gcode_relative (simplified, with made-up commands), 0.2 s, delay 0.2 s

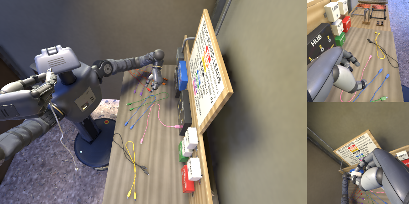R 359 -184 792, -34 90 -26, 94 34 -1, 2, tips 16 36 123, 16 60 125, 6 46 62, -10 43 56, -22 41 51. L 387 288 271, -29 -49 -82, -87 50 1, 24, tips 15 -20 125, 16 -74 126, 6 -44 74, -10 -41 66, -21 -39 60. Base. Camera 723 -299 1116, -25 50 -83, 86 51 5

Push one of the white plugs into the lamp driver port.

T1 G91 G1 X0.0 Y0.0 Z0.0 A0.0 B0.0 C0.0 S0.0
T2 G91 G1 X0.0 Y0.0 Z0.0 A0.0 B0.0 C0.0 S24.3
